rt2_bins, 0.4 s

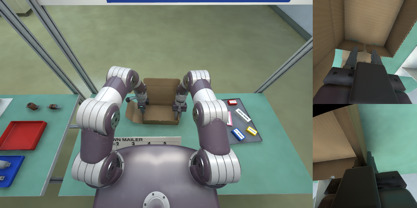R 422 -154 43, -38 3 -93, -3 -100 -3, 16. L 471 96 85, -1 1 -100, -100 2 1, 42. Base. Head 0 58. Camera 9 1 888, 53 0 -85, 0 -100 0

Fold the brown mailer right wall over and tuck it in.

0 128 128 120 127 128 129 225 128 128 128 128 128 128 135 128 128 128 128 128
